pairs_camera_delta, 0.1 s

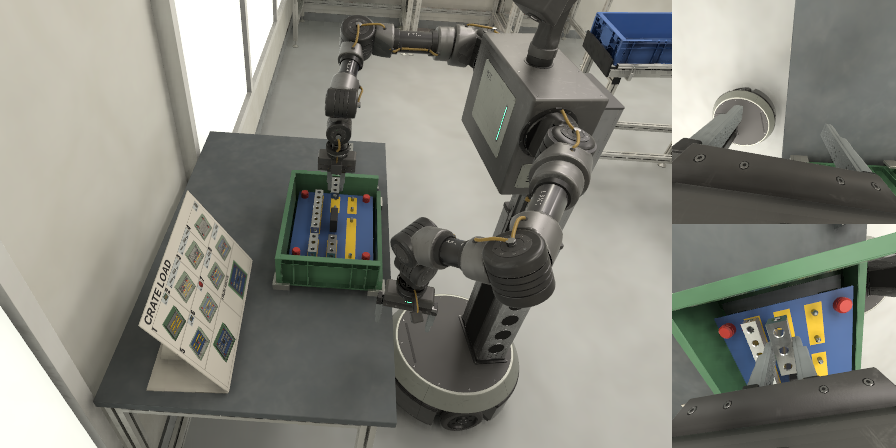R -2 -118 1523, -5 72 69, 100 7 0, 24. L 162 237 1196, -5 73 68, -98 -18 12, 110. Base. Camera 1096, 5 -73 -68

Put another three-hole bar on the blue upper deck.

R: position x=+1 y=+23 z=+14 rotation rx=-0.1 ry=-0.1 rz=+0.0 grip=-24 | L: position x=+0 y=-1 z=+1 rotation rx=-0.1 ry=+0.1 rz=+0.0 | base forward=+0 left=+0 turn_left=+0.0
